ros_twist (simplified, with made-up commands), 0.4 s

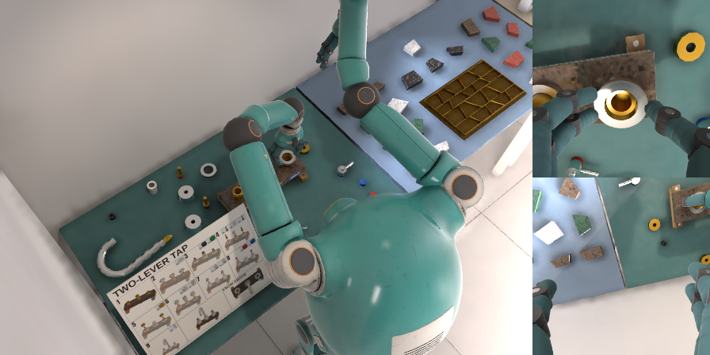R 570 -213 384, 0 0 -100, 0 100 0, 126, tips 0 -75 146, 12 74 147, -12 74 147. L 479 7 106, 0 1 -100, 0 -100 -1, 46, tips 0 32 145, 12 -31 147, -12 -30 147. Base. Camera -359 510 1545, 47 -24 -85, -44 -90 1

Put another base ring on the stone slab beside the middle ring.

right_twist: {linear: {x: 0.000, y: 0.000, z: 0.000}, angular: {x: 0.00, y: 0.00, z: 0.00}}
right_gripper: {position: 0.126}
right_thumb: {thumb_x: 0.000, thumb_y: 0.000, thumb_z: 0.000}
right_index: {index_x: 0.000, index_y: 0.000, index_z: 0.000}
right_middle: {middle_x: 0.000, middle_y: 0.000, middle_z: 0.000}
left_twist: {linear: {x: -0.001, y: 0.000, z: -0.062}, angular: {x: 0.00, y: 0.00, z: 0.00}}
left_gripper: {position: 0.031}
left_thumb: {thumb_x: 0.000, thumb_y: 0.000, thumb_z: 0.000}
left_index: {index_x: 0.000, index_y: 0.000, index_z: 0.000}
left_middle: {middle_x: 0.000, middle_y: 0.000, middle_z: 0.000}
cmd_vel: {linear: {x: 0.000, y: 0.000}, angular: {z: 0.000}}
